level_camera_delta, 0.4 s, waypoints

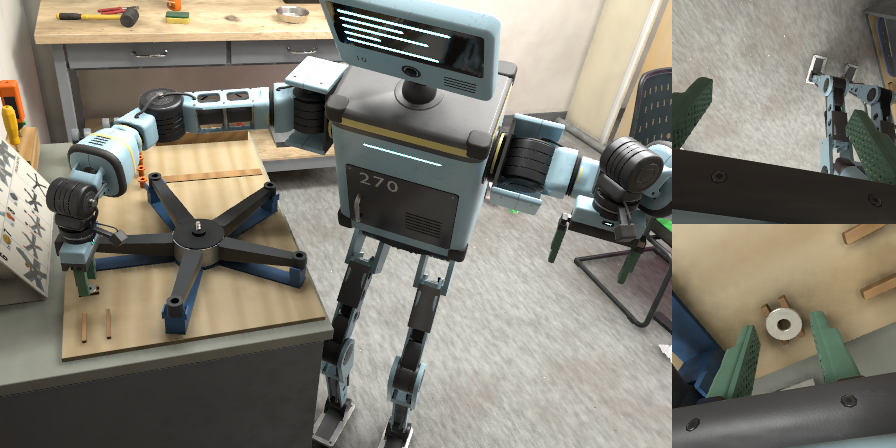R -437 888 968, -1 100 -1, 6 -1 -100, 42. L 512 655 848, 0 100 0, -93 0 37, 110. Base. Camera 930, 5 58 81, 100 -9 0

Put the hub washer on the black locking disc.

R500511500500500500500 L500500500 B500500501
